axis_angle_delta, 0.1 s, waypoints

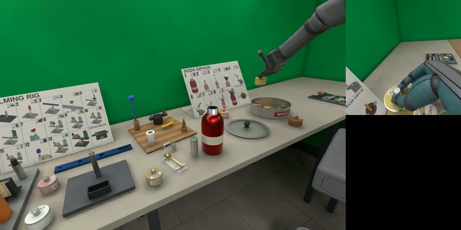R 531 -267 209, 75 -27 -61, -34 -94 0, 4, tips 13 26 104, 14 49 105, 5 38 52. Base. Camera 140 670 415, 72 -57 -40, -64 -76 -8

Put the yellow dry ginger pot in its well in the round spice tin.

position: -2.1 -5.9 -5.4; rotation: 0.01 0.03 -1.00 7.3; gripper: 0.0; thumb: 0.1 1.1 -0.4; index: 0.2 -1.1 -0.4; middle: 0.0 -0.1 0.1
